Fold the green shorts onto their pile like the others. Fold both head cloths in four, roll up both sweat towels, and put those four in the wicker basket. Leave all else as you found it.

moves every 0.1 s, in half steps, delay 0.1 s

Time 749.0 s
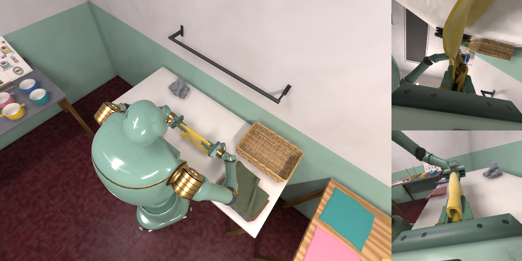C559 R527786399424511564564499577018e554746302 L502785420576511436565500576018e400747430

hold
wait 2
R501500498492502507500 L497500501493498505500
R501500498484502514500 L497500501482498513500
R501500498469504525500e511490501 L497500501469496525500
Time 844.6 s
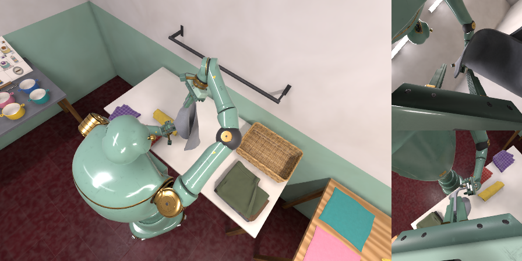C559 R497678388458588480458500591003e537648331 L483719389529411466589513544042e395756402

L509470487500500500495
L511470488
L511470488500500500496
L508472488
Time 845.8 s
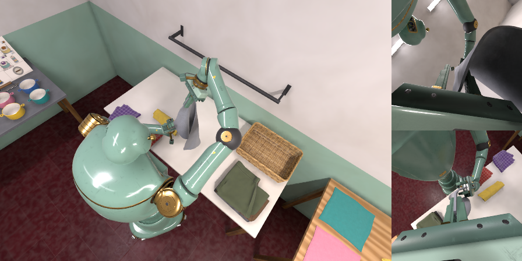C559 R497678388458588480458500591003e537648331 L486709385529411466589513543031e397755404

hold
L501498498
L501498498500500500490
hold
L498500499500500500495
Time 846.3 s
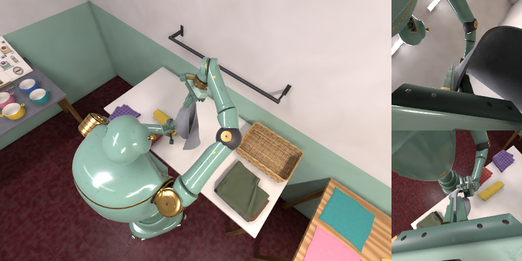C559 R497678388458588480458500591003e537648331 L486708385529411466589513543012e397755404

hold
hold
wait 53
R501500498501500503500 L500500500502500501500
R501500498500502504500 L499498502504498502500
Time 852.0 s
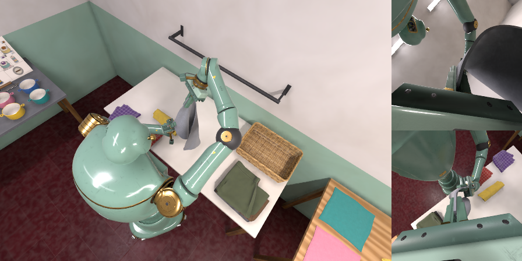C559 R497678388457588480458500591003e537648331 L486709385530411466589513543005e397755404

R504500496501506507500 L496498503507498504500
R505502494502508510500 L496498504509498505500
R506504492503512513500 L496498504512496508500
R509504491503516517500 L495496506515496510500
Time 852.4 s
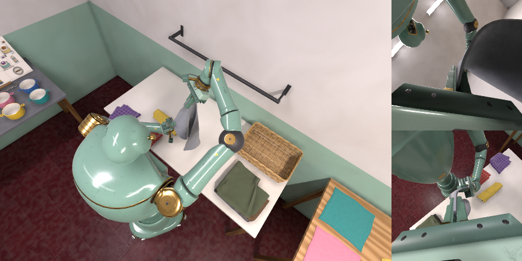C559 R498679387451586484463497593003e542652328 L486708386533414462588513546005e394753407

R512504490503518520500 L493496510517496511500
R513508488503518521500 L491496509519494512500
R513510488503520521500 L493496510521494513500
R511510488503520521500 L493494510521494513500
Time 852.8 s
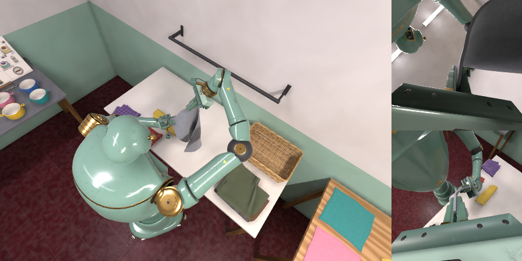C559 R500680385437577493477490597003e552661321 L484708388542423452585514551005e387747413

R510510489502520523500 L493492510521494513500
R510510489503522524500 L493492510521494513500
R510510489504522522500 L495492511519494512500
R510510489503520521500e525534455 L495492509519494512500
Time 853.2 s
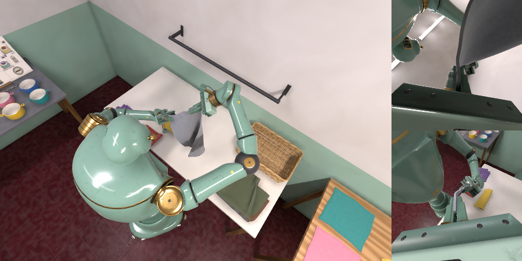C559 R502683383426567504493486599003e558668314 L483706390550434444581514557005e382742418

R508512488503520521500 L495490509521494513500
R507514490503520521500 L495492509521494513500e477454529
R507512490503520524500 L496490507519494512500
R507512490503522524500 L496490507519494512500
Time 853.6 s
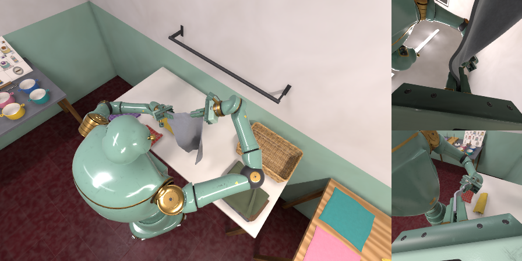C559 R504685381418554518511484598003e563677303 L482705392559449438577513562005e377733424

R507514490503522521500 L496490507521494513500
R507514490503520521500 L496488507521494513500
R505514491504520522500 L498488508521494513500
R505514491504520522500 L498488508521494513500
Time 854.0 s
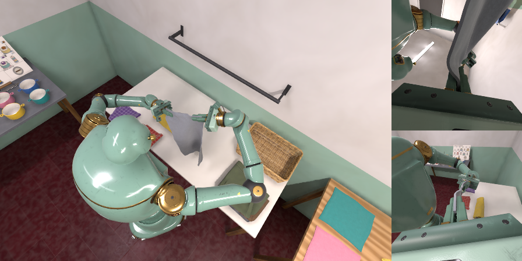C559 R506689379413536534531486594003e566688290 L482702394567466434572510568005e371721429

R505516491502520523500 L499488506519494512500
R505516491502522523500 L499486506519494512500
R504516493503522521500 L501488507520494514500
R502516492503520521500 L502488505521494513500
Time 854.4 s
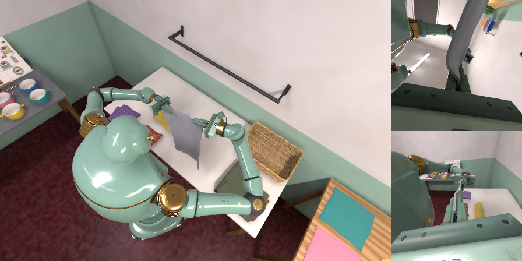C559 R507693377415521549548491587003e566695279 L482699396573483433568506573005e369712432

R501516494503518520500 L502488505517496511500
R500514496504516518500 L500488504515496510500
R500510496502514514500 L501490503513496509500
R500508496501510512500 L501492503511496505500
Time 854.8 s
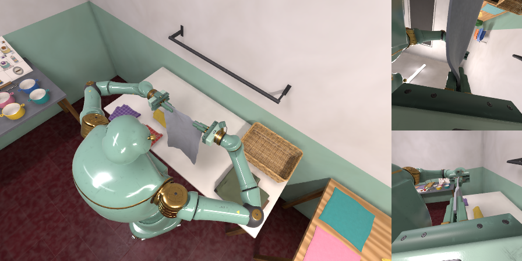C559 R508696376421508560560497580003e564700272 L482697397576498435565502576005e368704434

R501506498501508507500 L502494501507498504500
R500502500502506505500 L500496500
L500498500502500501500
hold
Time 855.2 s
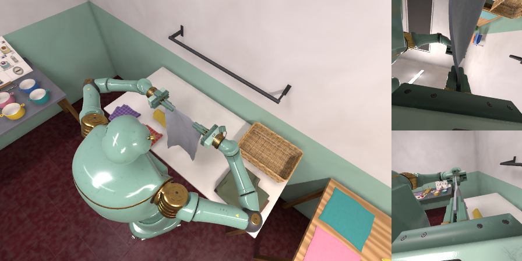C559 R508697376424503564564500576003e564702270 L482696397577503436564500577005e368702434

hold
hold
hold
hold
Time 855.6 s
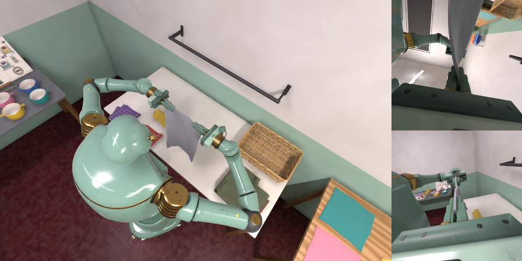C559 R508697376424503564564500576003e564702270 L483696397577504436564500577005e368702434

hold
hold
hold
hold
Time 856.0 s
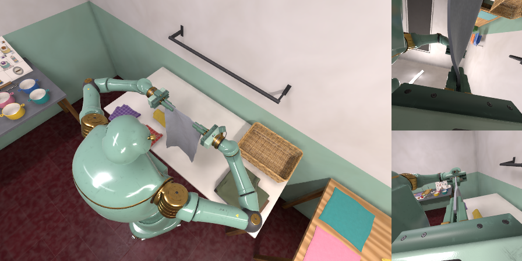C559 R508697376424503564564500577003e564702270 L483696397577503436564500577005e368702434

hold
hold
hold
hold
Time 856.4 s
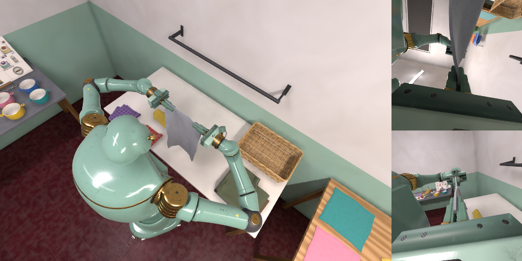C559 R508697376424503564564500577003e564702270 L483696397577503436564500577005e368702434

hold
hold
hold
hold
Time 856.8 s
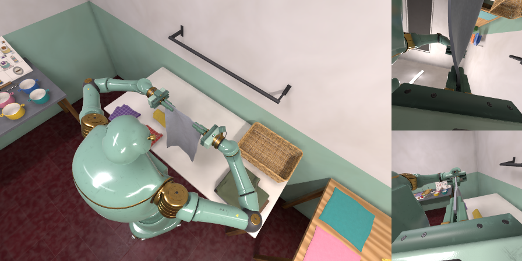C559 R508697376424503564564500577003e564702270 L483696397577503436564500577005e368702434

hold
hold
hold
hold
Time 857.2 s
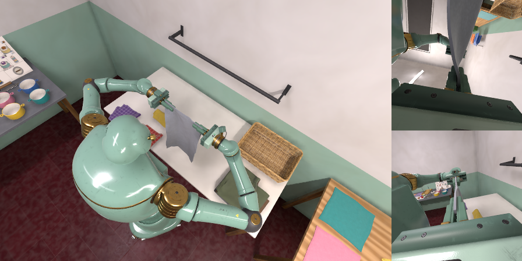C559 R508697376424503564564500577003e564702270 L483696397577503436564500577005e368702434

R498500499493500505500 L498500499492500507500
R498500499482502513500 L498500499484498514500
R500500500469502527500 L500498500469498525500
R501498498453502539500 L500498500454498537500
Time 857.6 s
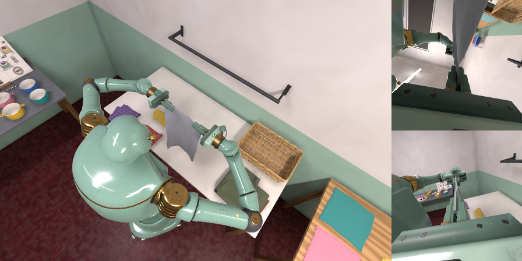C559 R508697376424503565564512576003e564701270 L482696397577504436563512577005e368701435

R501498498441502551500 L498498499442498549500e498476504
R498498499434502556500e504478497 L498498499434496556500
R498500499430504559500 L498498499430496559500
R500500500428504558500 L500500500427496560500
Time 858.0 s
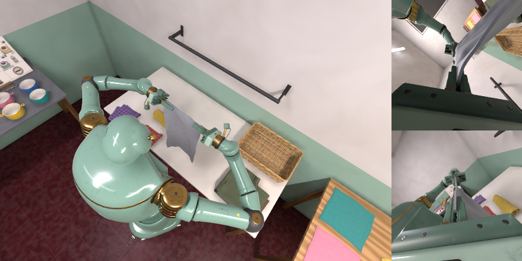C559 R508697376423503564553560560003e564698270 L482696397577504436550560563005e367697435

R500500500429502560500 L500500500427496560500
R500498500429504560500e502476501 L500498500430496559500
R501498498428504558500 L500498500430496559500
R499498497428502558500 L498500499430496559500
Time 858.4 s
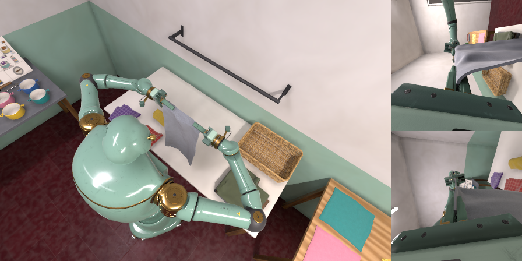C559 R508697376424503565510599507003e565692269 L483696397577504436505599512005e368692436

R498500499429502560500 L498500499430496559500
R500500500429504560500 L498498499427496560500e502472501
R500498500427504560500 L501498498427498560500
R499498497427502560500e500474504 L501498498428498558500
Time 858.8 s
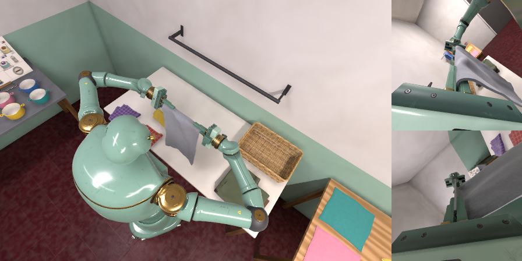C559 R508697376424503565466583455003e565688270 L482696397577504436462583459005e368687436

R498500499430502559500 L498500499430496559500
R500500500430504559500 L498500499430496559500
R500498500429504560500 L500498500429496560495
R498498499429502560500e499472506 L500498500427498560500e502486501
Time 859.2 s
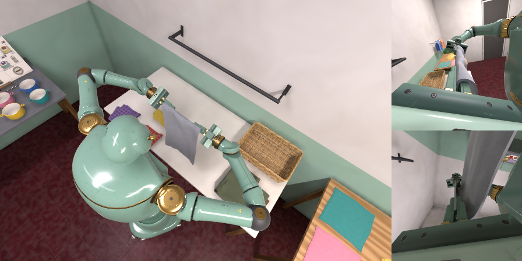C559 R508697376424503565438525426003e565683270 L482696397577504436437525426005e368682436

R498500499429502560500e501480507 L500500500428498558500e504476500
R500500500428502558500 L498500499430496559500
R501500498427502560500e496466507 L499498497429496560500e501484498
R501498498430504559500 L501498498430496559500e508472497
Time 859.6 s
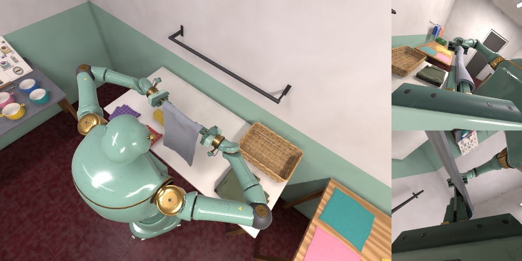C559 R508697376423503564441455432003e565677272 L482696397577504436444456430003e369678436

R498498499438504552500 L500500500436498551500
R498498499449502544500 L500498500447498543500
R498500499464500531500 L498498499462498530500e498494499
R500500500477500520500e501502503 L498500499477498520500
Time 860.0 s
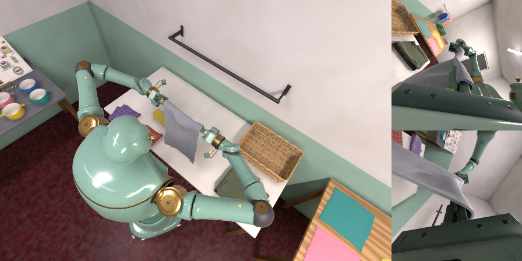C559 R508697376424503564465414463003e564673273 L483696397577504436470414459003e371673435

R501502503486500511500 L501504503487500512500
R504506504492500507500 L504504504492500507500
R509510509489502508500 L509510509489500508500
R513514513486502511500 L513516513487498513500
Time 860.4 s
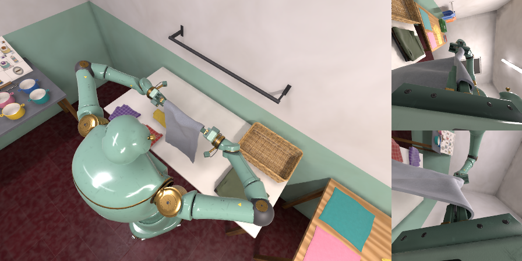C559 R508698377423503564473408473003e564674274 L483697398577504436478408468003e372673436

R517520520481502515500 L517522520482498518500e519508507
R521526524475502519500 L521526524477498520500e524516510
R524528528472502520500e505508530 L524528528476498521500e529510508
R526528529471502521500 L524526528475498523500
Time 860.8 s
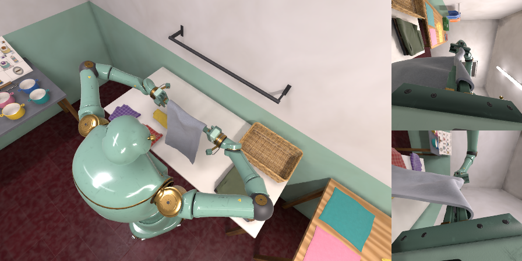C559 R513703381424505564484402489003e565674280 L487702402577505436491402483003e378674438

R527526527473502522500 L526528529474496525500
R526524529474502520500 L526528529475496523500
R525526531472504520500 L526526529475498523500
R527526531471504521500 L525526531475498523500
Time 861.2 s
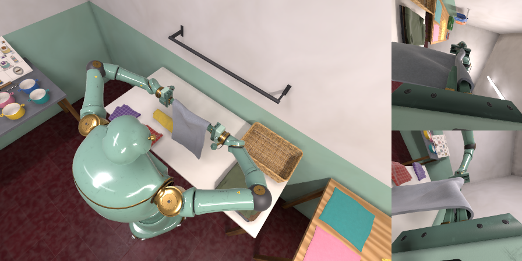C559 R519709388423506564501400510003e565674288 L493709409577506436510400502003e387674439

R528526530473502522500 L527524531475498523500
R528524530474502520500 L527524531475496523500
R528524532472504520500 L528524532475496523500
R528524532472504520500 L528524532475496523500
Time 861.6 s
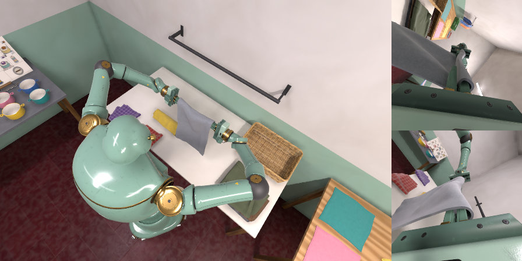C559 R525715395424507564517406530003e564675298 L500714416576507436527406521003e396675440

R530522533473504522500 L530524533475496523500
R529522535473504522500 L530524533473496522500
R529522535474504520500 L529522535473496522500
R530520533474504520500 L528520534476496521500
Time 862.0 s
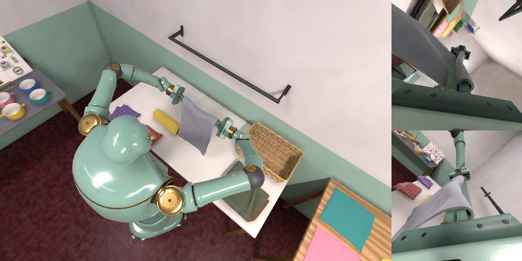C559 R531720402424508564531417546003e563677306 L506719423576508436540417538003e404676439

R526516529478502518500 L524518528479498519500
R520512523484502514500 L520514523484498514500
R512508515489502508500 L514508516488498510500
R507504508493502505500 L507504508495498506500
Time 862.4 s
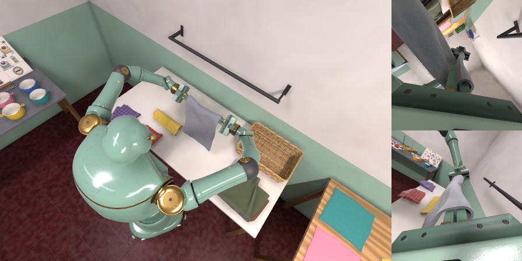C559 R536724408423508564542430559003e560680315 L511723430576509436551430551003e414680438

hold
L500498500
hold
hold
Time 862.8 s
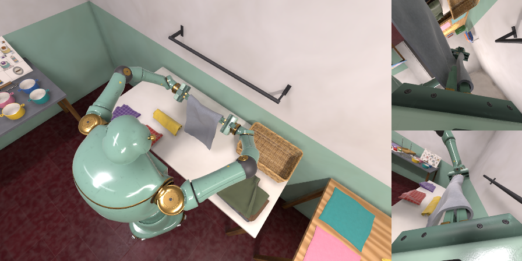C559 R537725409424508564544433560003e559681316 L512724431576509436552433553003e415680438

hold
L498500499497500501500
hold
L499498497500500500500
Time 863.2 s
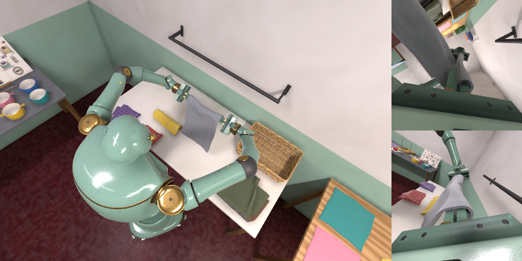C559 R537724409424508564544433560003e559681316 L512724431576509436552434553003e415681438

hold
hold
hold
L500500500
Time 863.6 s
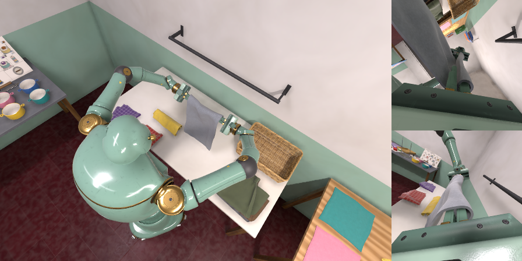C559 R537724409424508564544433560003e560681316 L512724431576509436552433553003e415680438

hold
hold
hold
hold
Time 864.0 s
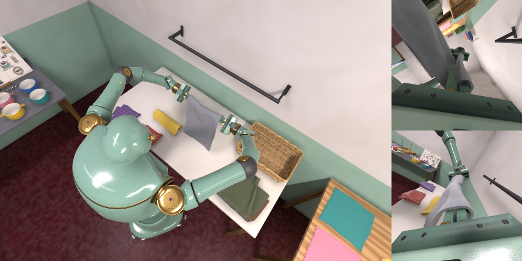C559 R537724409424508564544433560003e560681316 L512724431576509436552433553003e415680438

hold
hold
hold
hold
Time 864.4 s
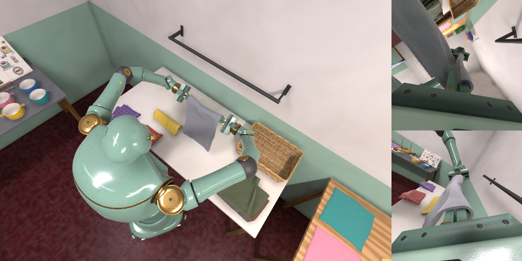C559 R537724409424508564544433560003e560681316 L512724431576509436552433553003e415680438

hold
B503500500
B507499500
B511499501
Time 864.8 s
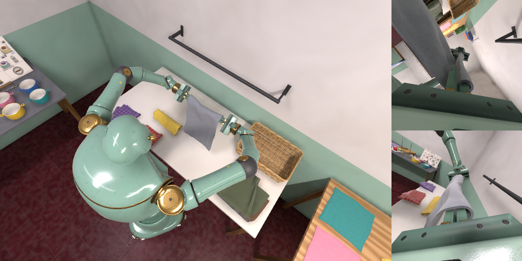C559 R538724410424508564544433560003e561681317 L513724431576509436552433553003e416680439

B515499501
B517499500
R500500500 B519499500
B521499500
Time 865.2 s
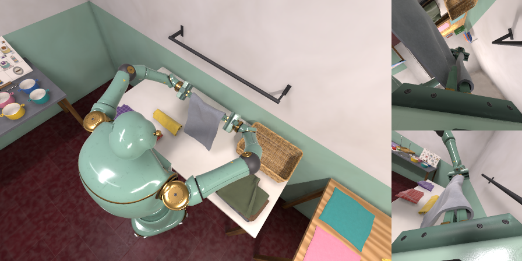C559 R542724414424508564544433560003e564681321 L517724436576509436552433553003e420680443

B522499501
B522499501
B521499500
B519499500
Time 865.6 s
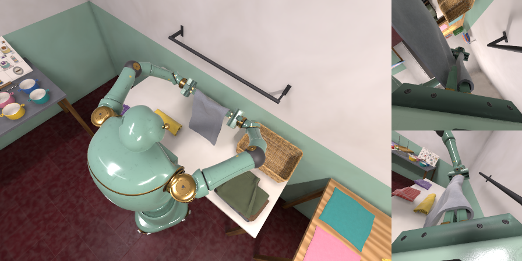C559 R549725423424508564543433560003e572681330 L524724444576509436552433553003e428680451

B516500501
B513500500
B510499500
B506500500
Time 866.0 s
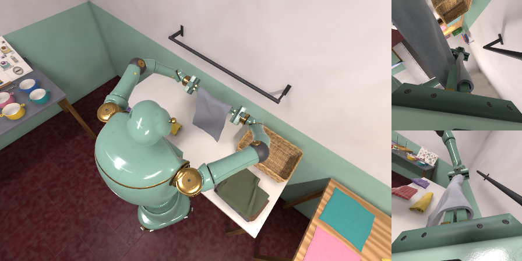C559 R554725428424508564543433560003e576681334 L528724449576509436552433553003e432680456

hold
hold
hold
hold
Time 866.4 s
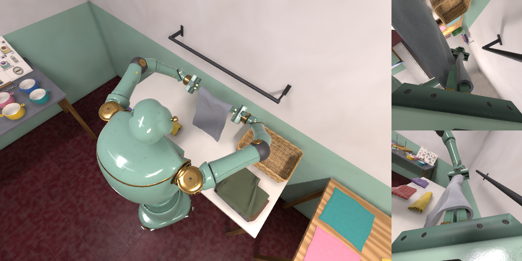C559 R554724428424508564543433560003e576681335 L529724449577509436552433553003e432680456

hold
hold
hold
hold
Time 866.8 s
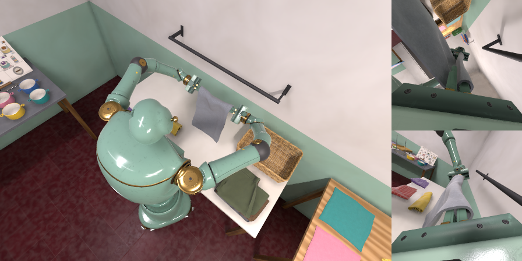C559 R554725428424508564543433560003e576681335 L529724449577509436552433553003e432680456

hold
hold
hold
hold
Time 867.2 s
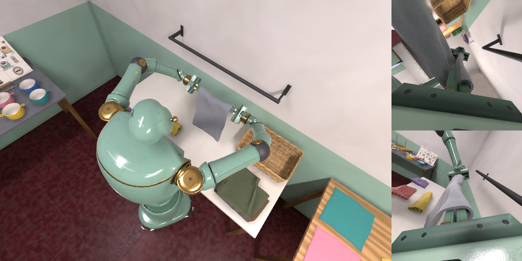C559 R554725428424508564543433560003e576681335 L529724449577509436552433553003e432680456

hold
hold
hold
hold
